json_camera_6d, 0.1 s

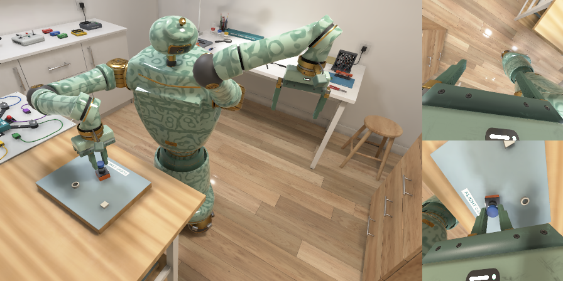R -365 74 820, -9 78 62, -69 41 -60, 24. L 244 -90 730, -9 77 63, -96 -23 15, 110. Base. Camera 694, 9 -77 -63
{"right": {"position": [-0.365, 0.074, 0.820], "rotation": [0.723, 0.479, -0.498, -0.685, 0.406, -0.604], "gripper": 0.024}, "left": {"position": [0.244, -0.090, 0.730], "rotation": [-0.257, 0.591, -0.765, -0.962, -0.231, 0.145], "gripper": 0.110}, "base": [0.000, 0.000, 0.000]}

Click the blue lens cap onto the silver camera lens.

{"right": {"position": [-0.365, 0.073, 0.819], "rotation": [0.723, 0.479, -0.498, -0.686, 0.406, -0.604], "gripper": 0.016}, "left": {"position": [0.244, -0.090, 0.730], "rotation": [-0.257, 0.590, -0.765, -0.962, -0.231, 0.145], "gripper": 0.110}, "base": [0.000, 0.000, 0.001]}
